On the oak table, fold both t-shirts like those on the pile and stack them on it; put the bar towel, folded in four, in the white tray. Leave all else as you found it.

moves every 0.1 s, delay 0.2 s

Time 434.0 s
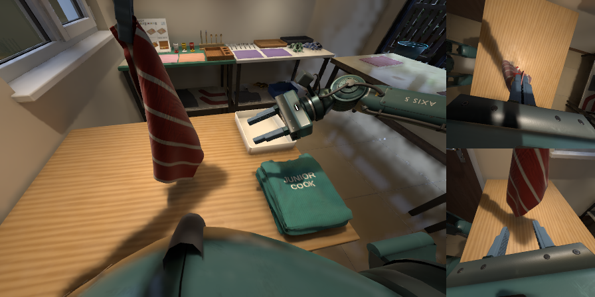C546 R518566330412547497483474595050e623536283 L458516332470595497476496597002e431478274 E490546

L504501496501484493500
L503501496501483494500
L503500496501483495500
L503500497502483496500
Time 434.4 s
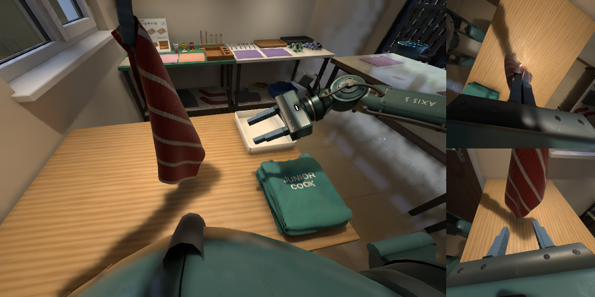C546 R518566330412547497483474595050e623536283 L459517330481598492452498588002e429478274 E490546

L503501497503483497500
L503501497503482498500
L503500498503482498500
L503500498503483498500
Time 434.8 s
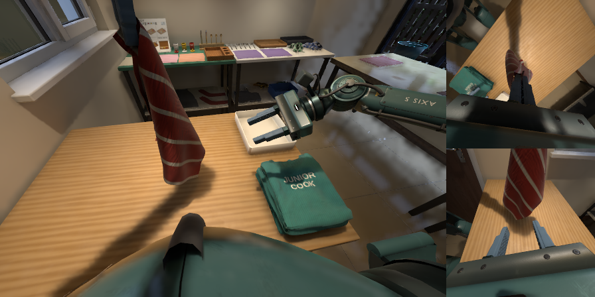C546 R518566330412547497483474595050e623536283 L461517329489599491431499572002e427477272 E490546

L502501498502483499500
L502501498503482499500
L503500498503482498500e493500497
L503500498503483498500
